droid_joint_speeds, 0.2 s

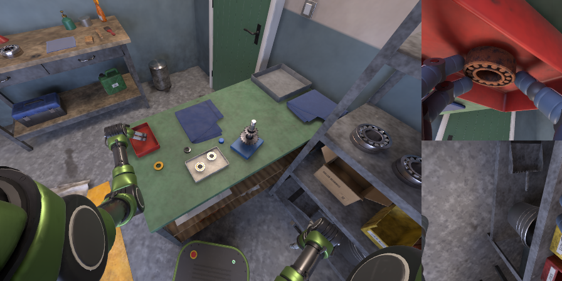R joints 41 -20 105 0 -100 0, 288 -398 722, 32 -28 -91, 68 -60 42, 126, tips 0 -75 146, 12 74 147, -12 74 147. L joints 33 22 71 -1 -48 -127, 656 508 846, 50 -27 -82, 33 94 -11, 44, tips 0 31 145, 12 -34 147, -12 -26 146. Torso joints 646. Base. Camera 105 12 1642, 58 9 -81, 15 -99 0

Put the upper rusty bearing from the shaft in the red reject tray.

[0.00, 0.00, 0.00, 0.00, 0.00, 0.00, 0.00, 0.000, 0.000, 0.000, 0.000, 0.000, 0.000, 0.000, 0.000, 0.000, -0.02, -0.02, 0.24, -0.01, -0.22, 0.02, 0.58, 0.000, 0.028, -0.002, 0.000, -0.025, -0.003, 0.000, -0.030, 0.000, 0.000, 0.000, 0.000, 0.00]
